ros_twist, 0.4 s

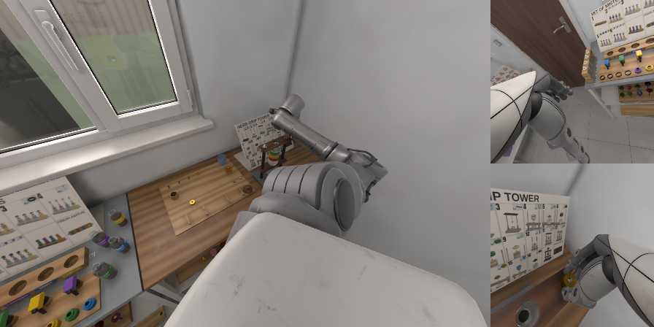R 175 -837 277, 1 1 -100, -9 -100 -1, 19, tips 15 31 134, 27 67 136, 6 66 135, -11 46 60. L 451 509 373, 0 0 -100, -100 0 0, 104, tips 9 10 133, 25 -112 135, 6 -113 135, -11 -113 131. Base. Head -66 44. Camera 84 -77 775, 29 -66 -70, -91 -40 0

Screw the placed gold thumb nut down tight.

right_twist: {linear: {x: 0.003, y: 0.000, z: 0.002}, angular: {x: 0.00, y: 0.00, z: -1.00}}
right_gripper: {position: 0.020}
right_thumb: {thumb_x: 0.000, thumb_y: -0.027, thumb_z: 0.007}
right_index: {index_x: 0.004, index_y: 0.026, index_z: 0.007}
right_middle: {middle_x: 0.001, middle_y: 0.016, middle_z: 0.006}
right_ring: {ring_x: 0.000, ring_y: 0.000, ring_z: 0.000}
left_twist: {linear: {x: 0.001, y: 0.000, z: 0.000}, angular: {x: 0.00, y: 0.00, z: 0.00}}
left_gripper: {position: 0.104}
left_thumb: {thumb_x: 0.000, thumb_y: 0.000, thumb_z: 0.000}
left_index: {index_x: 0.000, index_y: 0.000, index_z: 0.000}
left_middle: {middle_x: 0.000, middle_y: 0.000, middle_z: 0.000}
left_ring: {ring_x: 0.000, ring_y: 0.000, ring_z: 0.000}
cmd_vel: {linear: {x: 0.000, y: 0.000}, angular: {z: -0.002}}
head: {pan: 0.00, tilt: 0.00}
